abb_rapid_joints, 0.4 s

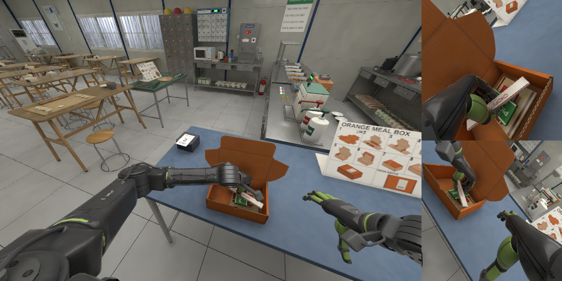R joints 41 78 -50 137 56 -62 41, 378 -247 158, -1 0 -100, 94 35 -1, 96, tips 15 -36 106, 21 130 107, 4 130 108, -13 131 104, -31 125 83. L joints 60 24 -79 101 34 -69 53, 487 -6 66, 0 0 -100, -90 43 0, 20, tips 14 -25 125, 22 -61 126, 4 -60 125, -13 -58 122, -27 -56 109. Torso joints 444. Base. Camera 106 23 627, 76 23 -61, 29 -96 0
T_ROB_R: MoveAbsJ [41.5,78.3,-49.6,137.3,55.7,-61.9,40.6], vmax, fine, tool0;
T_ROB_R: g_MoveTo 96.0;
T_ROB_R: Set_thumb [15.3,-36.1,105.9];
T_ROB_R: Set_index [21.0,129.9,107.2];
T_ROB_R: Set_middle [4.1,130.1,108.1];
T_ROB_R: Set_ring [-12.8,130.8,104.1];
T_ROB_R: Set_little [-30.8,125.2,83.0];
T_ROB_L: MoveAbsJ [59.6,24.0,-78.9,101.3,33.9,-69.1,52.7], vmax, fine, tool0;
T_ROB_L: g_MoveTo 20.0;
T_ROB_L: Set_thumb [14.3,-25.4,124.8];
T_ROB_L: Set_index [21.5,-60.8,125.8];
T_ROB_L: Set_middle [4.2,-59.9,125.4];
T_ROB_L: Set_ring [-12.6,-58.3,121.9];
T_ROB_L: Set_little [-27.3,-56.5,109.4];
Set_torso [444.5];
Set_base [0.0,0.0,0.0];

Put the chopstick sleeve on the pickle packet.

T_ROB_R: MoveAbsJ [41.5,78.3,-49.6,137.2,55.8,-61.8,40.5], vmax, fine, tool0;
T_ROB_R: Set_thumb [15.0,-36.3,106.7];
T_ROB_R: Set_index [21.0,129.3,107.5];
T_ROB_R: Set_middle [4.2,129.8,108.2];
T_ROB_R: Set_ring [-12.8,130.9,104.1];
T_ROB_R: Set_little [-30.4,125.5,83.0];
T_ROB_L: MoveAbsJ [59.0,24.0,-79.0,100.9,33.3,-68.4,52.6], vmax, fine, tool0;
T_ROB_L: g_MoveTo 5.5;
T_ROB_L: Set_thumb [15.2,-50.4,116.8];
T_ROB_L: Set_index [19.8,-47.1,120.8];
T_ROB_L: Set_middle [4.6,-51.0,121.4];
T_ROB_L: Set_ring [-11.8,-54.8,120.7];
T_ROB_L: Set_little [-27.3,-57.3,109.4];
Set_base [-0.1,0.0,0.0];
